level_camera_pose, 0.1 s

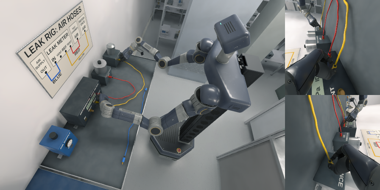R -127 888 1026, -71 68 16, -22 0 -98, 1, tips 16 36 124, 16 58 126, 7 45 63, -10 43 55, -22 42 51. L -246 888 547, -71 68 19, -26 0 -96, 1, tips 16 -36 124, 16 -59 125, 7 -45 63, -10 -43 56, -22 -42 51. Base. Camera 943, 7 81 58, 100 -9 0
R468722507429568516478500402001t500500500i500500500m500500500r500500500l500500500 L438722387429568519474500404001t500500500i500500500m500500500r500500500l500500500 B500500500

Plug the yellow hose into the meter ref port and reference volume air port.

R467722507429568516478500402000t504533484i507466482l500499501 L436722387429568519474500403000t503469485i506532483r500501500
